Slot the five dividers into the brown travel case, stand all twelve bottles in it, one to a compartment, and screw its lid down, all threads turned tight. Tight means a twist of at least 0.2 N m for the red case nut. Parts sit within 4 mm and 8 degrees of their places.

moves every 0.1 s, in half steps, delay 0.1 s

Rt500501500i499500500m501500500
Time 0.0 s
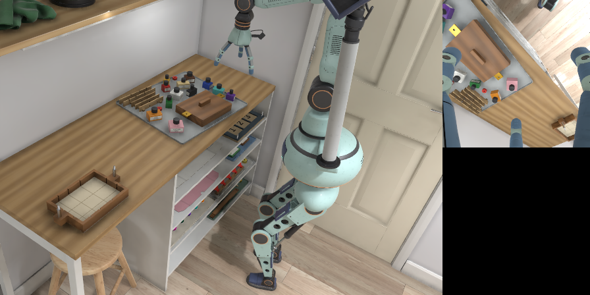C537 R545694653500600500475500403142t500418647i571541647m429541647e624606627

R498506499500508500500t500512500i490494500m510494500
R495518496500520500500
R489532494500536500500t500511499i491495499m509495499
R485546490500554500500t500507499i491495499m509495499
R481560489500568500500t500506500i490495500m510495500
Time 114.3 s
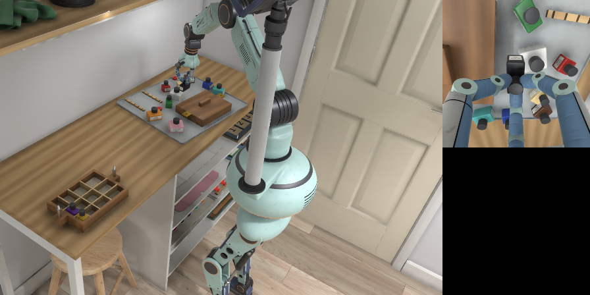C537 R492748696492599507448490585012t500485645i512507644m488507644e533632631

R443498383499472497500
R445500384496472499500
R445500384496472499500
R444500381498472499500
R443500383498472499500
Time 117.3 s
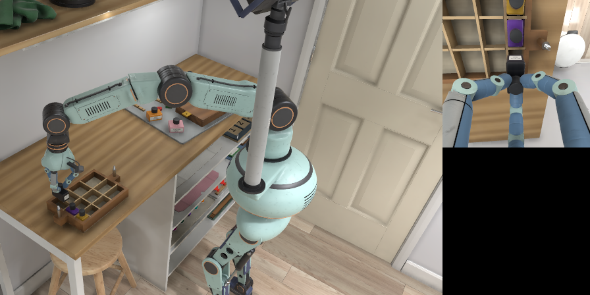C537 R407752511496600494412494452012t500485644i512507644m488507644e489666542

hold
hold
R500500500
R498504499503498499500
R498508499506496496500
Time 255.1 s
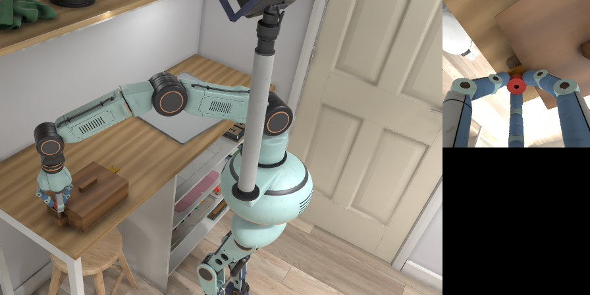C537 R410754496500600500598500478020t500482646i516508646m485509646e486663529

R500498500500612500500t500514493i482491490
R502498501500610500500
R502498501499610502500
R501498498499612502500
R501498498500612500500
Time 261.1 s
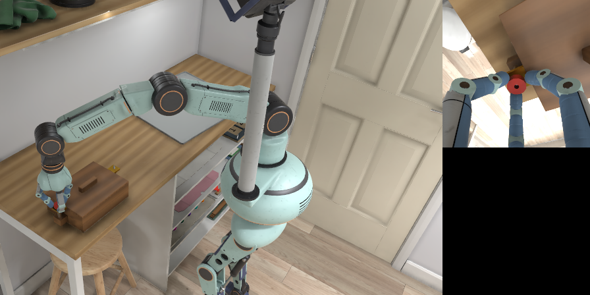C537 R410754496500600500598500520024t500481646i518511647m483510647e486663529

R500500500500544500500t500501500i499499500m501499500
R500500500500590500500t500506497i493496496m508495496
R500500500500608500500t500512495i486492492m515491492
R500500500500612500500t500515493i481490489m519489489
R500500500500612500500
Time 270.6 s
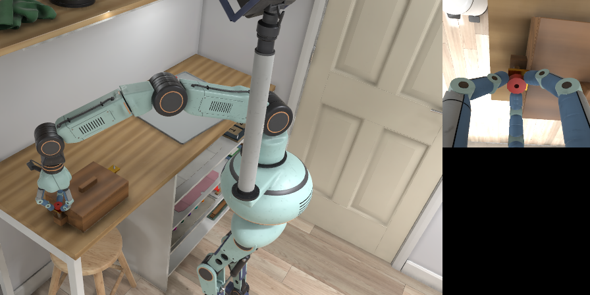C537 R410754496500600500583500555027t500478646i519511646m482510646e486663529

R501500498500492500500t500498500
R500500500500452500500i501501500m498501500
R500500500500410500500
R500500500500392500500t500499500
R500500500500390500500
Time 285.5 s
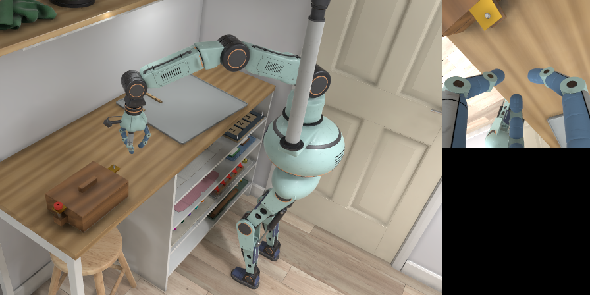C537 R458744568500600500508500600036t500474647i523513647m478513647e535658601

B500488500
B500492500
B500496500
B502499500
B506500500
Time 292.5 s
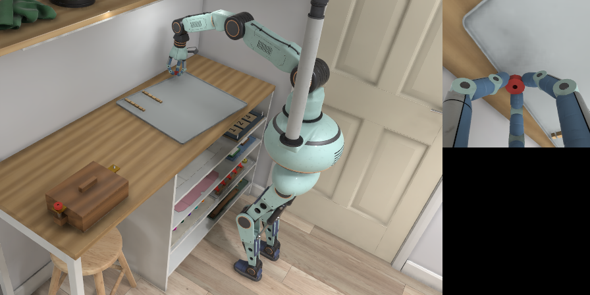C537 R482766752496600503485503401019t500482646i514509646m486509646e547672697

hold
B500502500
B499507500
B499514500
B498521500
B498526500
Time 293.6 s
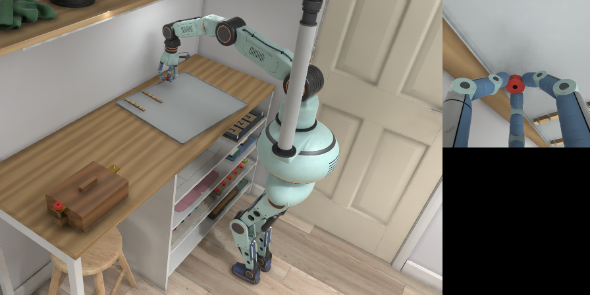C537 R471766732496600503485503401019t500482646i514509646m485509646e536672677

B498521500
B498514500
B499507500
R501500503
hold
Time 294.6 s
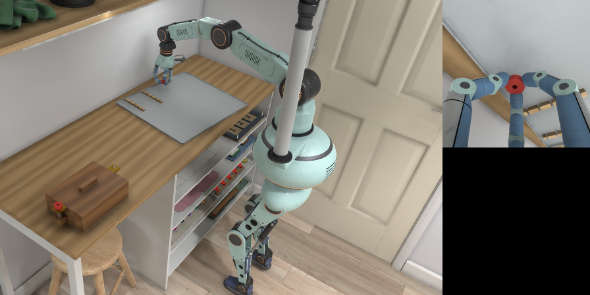C537 R468764726496600503485503401019t500481646i514509646m485509646e533671671

R496434477500492500500
R493426455500486500500
R490434430501480498500
R487454408499472497500
R484476389499466497500
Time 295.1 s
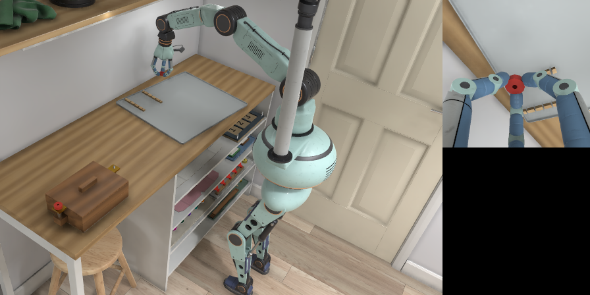C537 R466747711496600503500503400019t500481646i514509646m485509646e534651662

R480488375499462497500
R481496369499460497500
R481500369499460497500
R482500372499460497500
R480500371499460497500
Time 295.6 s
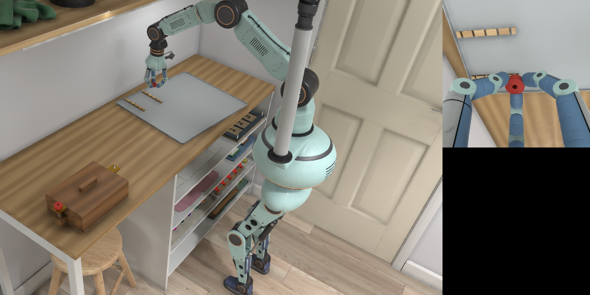C537 R461746675497600502537503407019t500481646i514509646m485509646e532639645

R481500369498460499500
R481500369498460499500
R482500370498460499500
R481500369498460499500
R479500368498460499500
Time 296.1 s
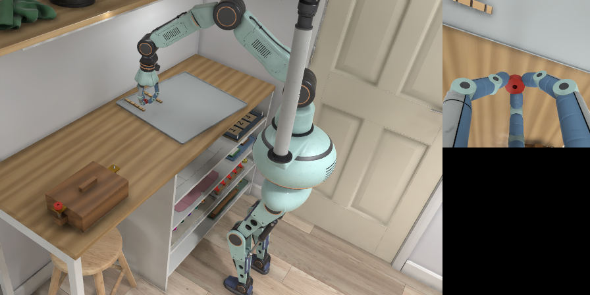C537 R456746639497600500569502428019t500481646i514509646m485509646e529634627

R481502367498460499500
R481500369498460499500
R482500372498460499500
R482500372498460499500t500514493i487491492m513490492
R481500369500460500500
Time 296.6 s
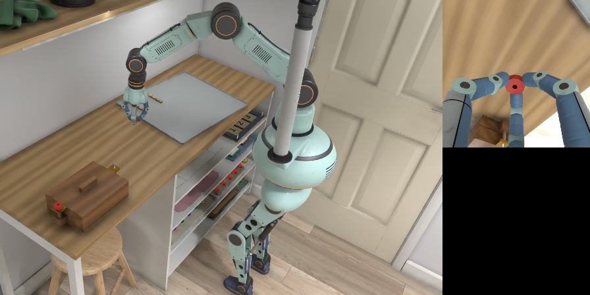C537 R451746603498600499591501460019t500481646i514509646m485509646e526637610

R480500371499462502500
R482500370497460501500
R481500369497460501500
R482500372497460501500
R484500383497464501500
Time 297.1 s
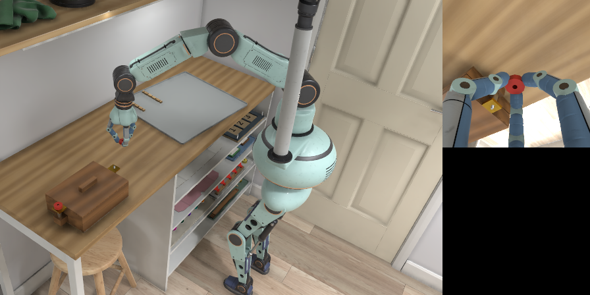C537 R446746567498600498600502497019t500482646i514509646m485509646e522646592

R487500399497470501500
R489500426498478499500
R493500455500486500500
R497502480
R498500493497498501500
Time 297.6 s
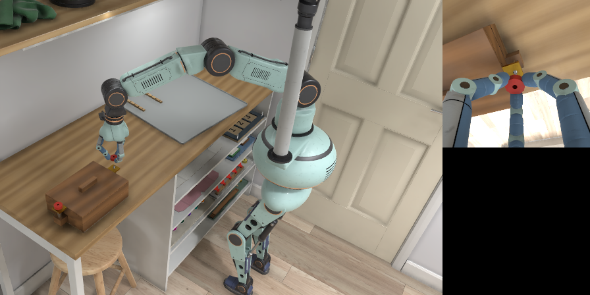C537 R443746549499600497599502515019t500482646i514509646m485509646e521656583

R500500500
hold
hold
hold
R500504500
R500510500
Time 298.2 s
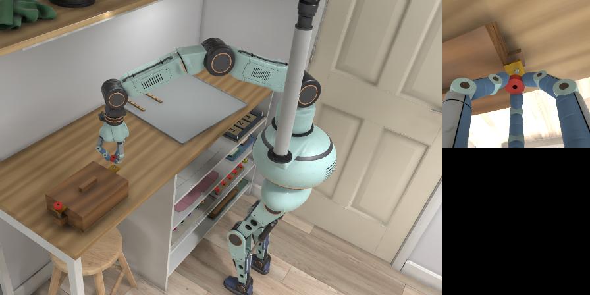C537 R443746549498600496599502515019t500482646i514509646m485509646e521655583

R502512501
R502512501
R500510500
R500512500
R500510500
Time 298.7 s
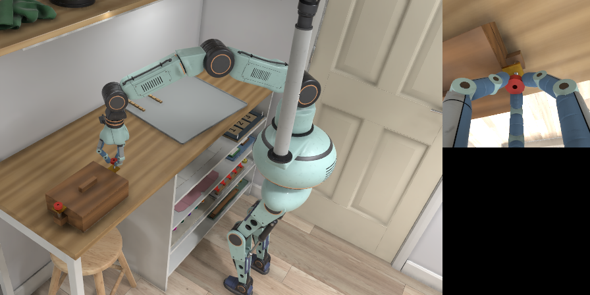C537 R443749549498600496599502515019t500482646i514509646m485509646e520657583

R500510500
R500510500
R500508500
R500508500
R500506500
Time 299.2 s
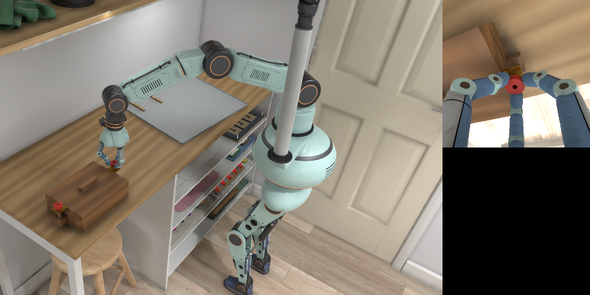C537 R444752549498600496599502515019t500482646i514509646m485509646e520658583

R500504500
R500504500i488491493m513489492
R500506500
R500506500
R500504500
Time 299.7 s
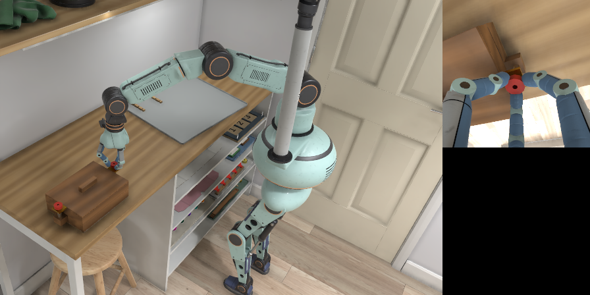C537 R444753549498600496599502515019t500482646i515509646m485509646e520659583

R498502499
hold
hold
R500500500500548500500t500514493i486490492m514488491
R501500498500594500500t500515492i485489491m515487490
R499500497500608500500
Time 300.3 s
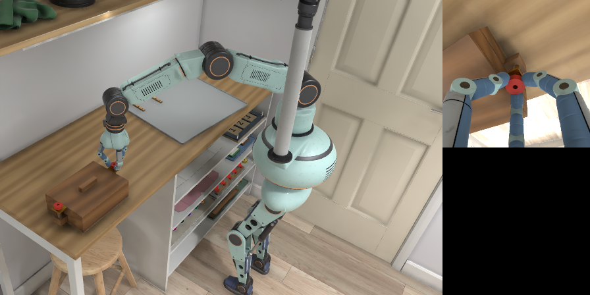C537 R444753549497600497595502470019t500482646i515508646m486509646e520658582

R499500497500610500500i484490491
R499500497500610500500
R499500497500610500500
R499500497500610500500
R499500497500610500500
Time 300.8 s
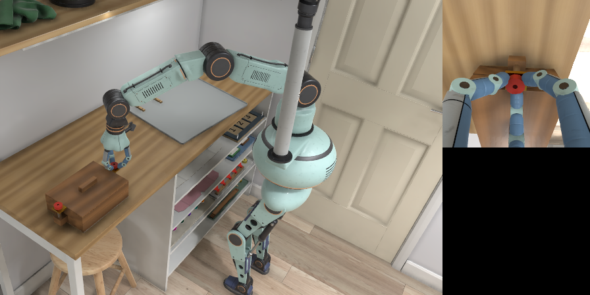C537 R444754549496600501522502402019t500482646i515508646m486509646e520659581

R499500497500612500500
R498500499500610500500
R498500499500610500500
R498500499500612500500
R498500499499612502500
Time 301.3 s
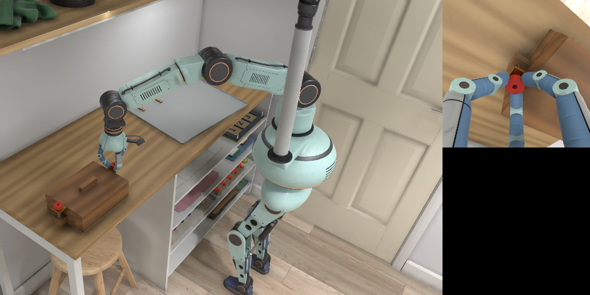C537 R443754549499600504433503426019t500481646i514508646m486509646e519663579

R500500500499608502500
R500500500500610500500
R498500499500610500500
R498500499500612500500
R500500500500610500500
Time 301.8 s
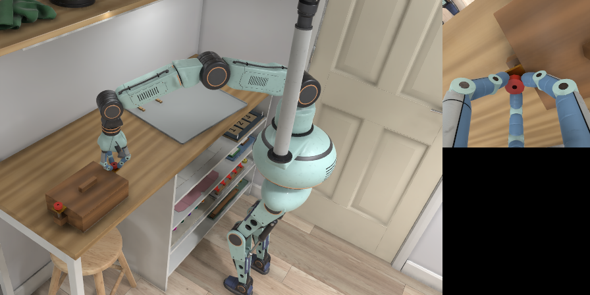C537 R443754549503600503402502520019t500481646i514508646m485509646e518667580

R500500500500612500500
R500500500499610502500
R500500500499610502500
R500500500499610502500
R500500500500610500500
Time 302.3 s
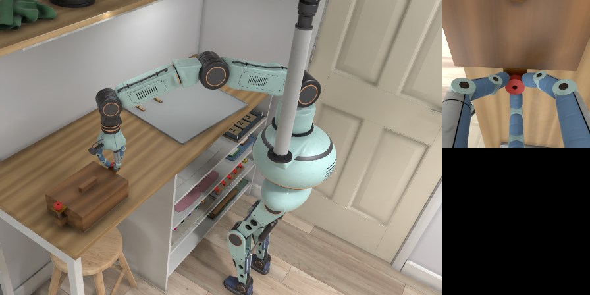C537 R443754549504600499469502595019t500482646i514509646m485509646e518666581

R500500500498610499500
R501500498499612502500
R501500498499610502500t500512495i489492494m512490493
R501500498499610502500t500504498i496497498m504496498
R501500498500604500500t500499500i501500500m499500500
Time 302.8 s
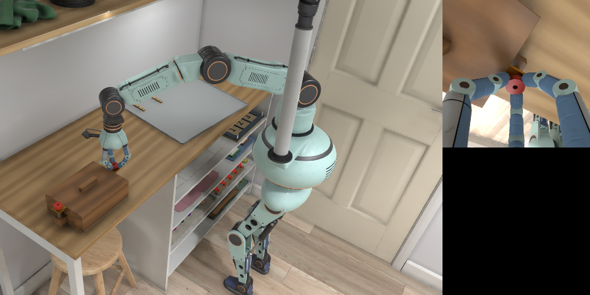C537 R443754549501600496574502567020t500481646i515509646m485510646e519661582

R501500498500564500500t500497500i502501500m497501500
R498500499500522500500t500495500i503502500m496501500
hold
Rt500499500
R500500500500492500500i502502500m498501500
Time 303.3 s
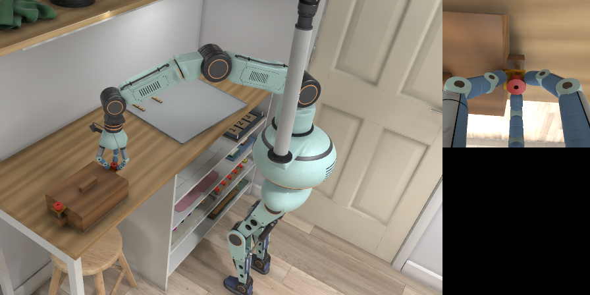C537 R443754549500600496585502552028t500477646i518511646m481511646e519661582

R500500500501454503500t500500501i503501500m498501500
R500500500503412503500t500498500i503501500
R501500498503392503500t500498500m498501500
R501500498503388503500
R500500500504388501500
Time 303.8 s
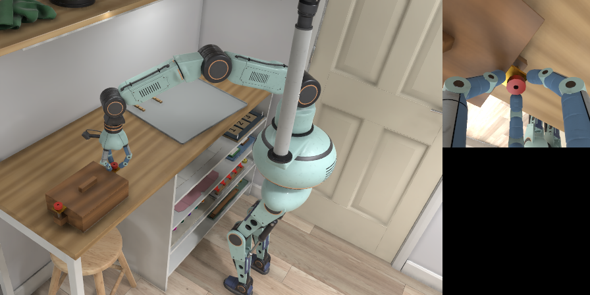C537 R443754549500600498525502597033t500475646i521512646m479512646e519661582

R500500500504390501500
R500500500502390501500
R500498500502388501500
R500500500503388499500
R501500498501390498500
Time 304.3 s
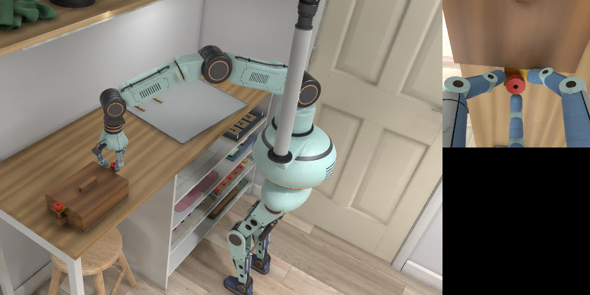C537 R443754549500600500421500561034t500475646i521512646m478513646e519662581

R500500500500388500500
R499498502500388500500
R500500500500390500500
R500502500500390500500
R500500500500390500500
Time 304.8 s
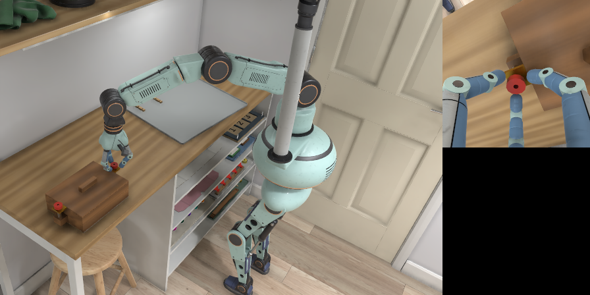C537 R443754549500600500404500471034t500475646i521512646m478513646e519662581

R500500500501388498500
R500500500503388499500
R500500500500390500500
R500498500500390500500
R500500500500388500500
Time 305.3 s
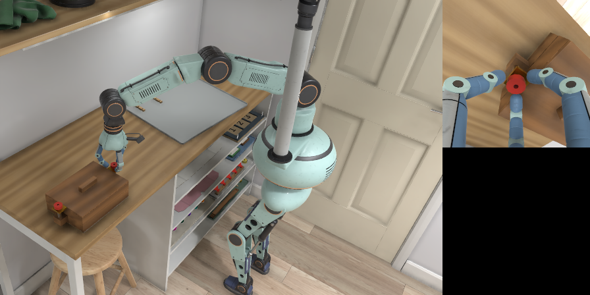C537 R443753549500600500478500402034t500475646i521512646m478513646e519662581

R501500498500388500500
R500500500500390500500
R500500500502390501500
R500500500502388501500
R500500500500388500500
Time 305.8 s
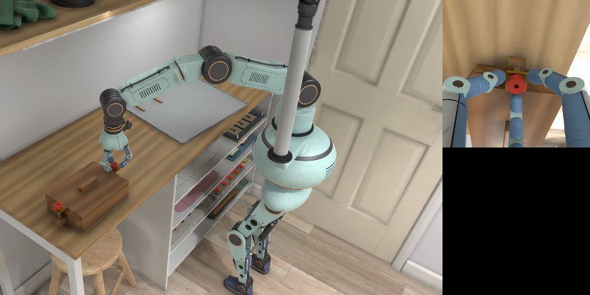C537 R443753549500600500574500433034t500475646i521512646m478513646e519662581

R500500500500388500500t500504500i496498500m504498500
R500500500500390500500t500509500m508495500
R500500500501398498500i496498500
R500500500500436500500t500504500i496498500m504498500
R500500500500486500500t500498500i496498500m500501500
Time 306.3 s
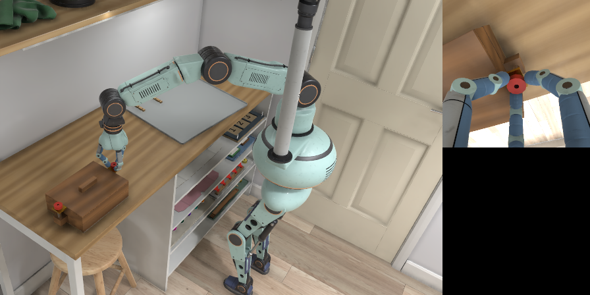C537 R443753549500600500598500518022t500481647i518510647m483509647e519662581

R502500501500544500500t500501500i500499500m501500500
R500502500500588500500t500507497i494496496m508496496
R500500500500608500500t500513495i487493493m515491493
R500500500500612500500t500516492i480490488m520487488
R500500500500612500500t500515493i481491490m518488489
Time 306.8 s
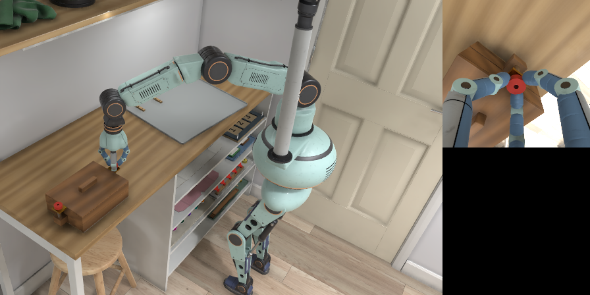C537 R443754549500600500584500445019t500483646i517508646m486510646e519662581

R500498500500612500500
R500498500500610500500m517487489
R500498500500610500500
R500498500500612500500
R500500500500612500500
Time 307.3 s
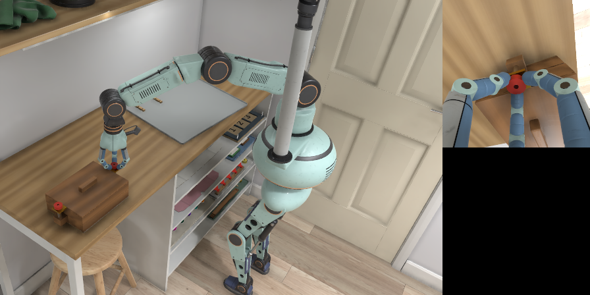C537 R443754549500600500493500400019t500483646i516508646m486510646e519662581

R500498500499610502500
R500498500499612502500
R500500500500612500500
R500500500500612500500
R500498500500612500500
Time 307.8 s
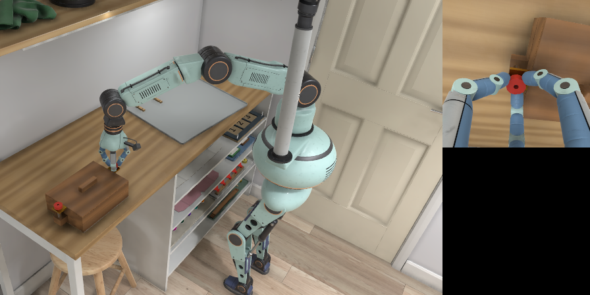C537 R443754549500600501410500457019t500483646i516508646m486510646e519662581

R500498500498612499500
R500500500497612501500
R500498500499612502500i482492490m517487489
R500498500500612500500
R500500500500612500500
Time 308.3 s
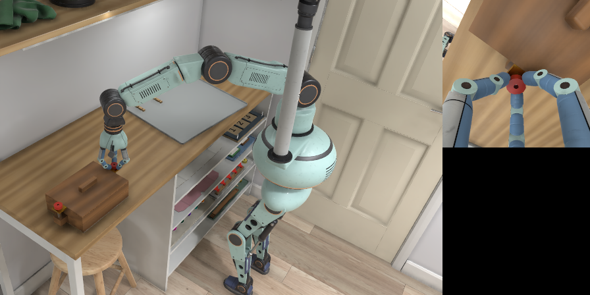C537 R443754549500600500418500558019t500483646i516508646m486510646e519662581

R500498500500612500500
R500498500499610502500
R500500500499612502500
R500498500500612500500
R500498500500612500500
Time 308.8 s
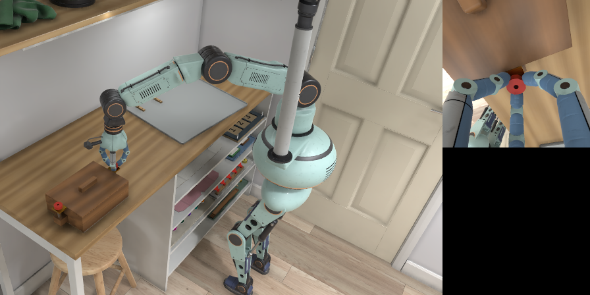C537 R443754549500600500511500599019t500483646i516509646m485509646e519662581

R500500500500610500500t500511495i486494493m513490492
R500498500500610500500t500504498i495498498m505496498
R500498500500600500500t500499500i501500500m499500500
R500500500499562502500t500497500i503502500m497501500
R500500500500522500500t500495500i504503500m496502500
